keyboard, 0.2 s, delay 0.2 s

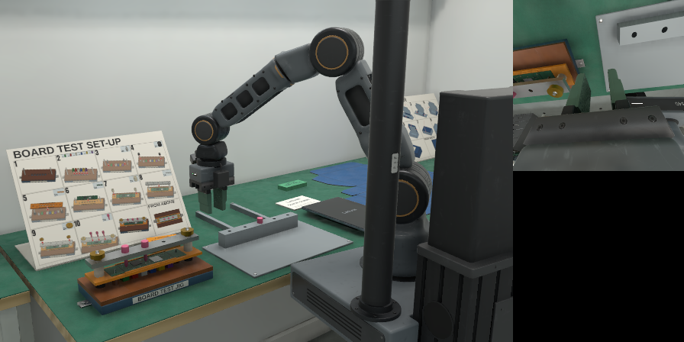R -108 388 1186, -1 100 0, 77 0 64, 29. Base. Camera 1322, 0 25 97, 100 1 0

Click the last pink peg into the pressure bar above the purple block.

> d29 f7 w32 q4
